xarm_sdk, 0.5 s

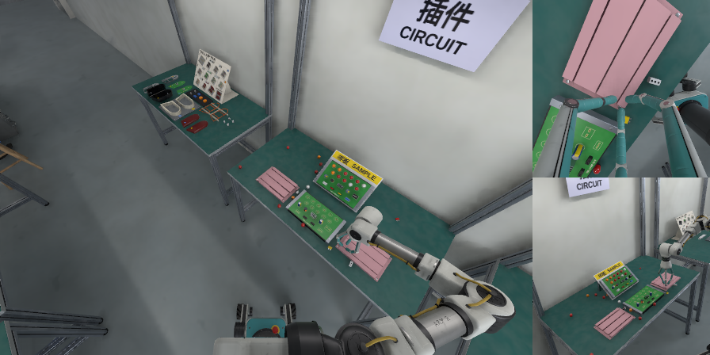R 431 -398 806, -3 3 -100, -71 70 5, 19, tips 0 -16 199, 13 8 200, -14 8 199. Base. Camera 74 -11 1882, 58 1 -81, 0 -100 -1
arm.set_servo_cartesian([431.5, -397.8, 806.2, 177.3, 0.0, -134.8])
arm.set_gripper_position(93)
arm.move_thumb(0.0, -16.2, 199.2)
arm.move_index(13.4, 7.8, 199.6)
arm.move_middle(-14.1, 7.9, 199.1)
base.move(0.0, 0.0, 0.0)

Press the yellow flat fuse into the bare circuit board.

arm.set_servo_cartesian([430.6, -396.1, 806.4, 180.0, 0.3, -134.8])
arm.set_gripper_position(94)
arm.move_thumb(0.0, -15.8, 198.4)
arm.move_index(13.7, 8.1, 199.7)
arm.move_middle(-14.4, 8.0, 199.2)
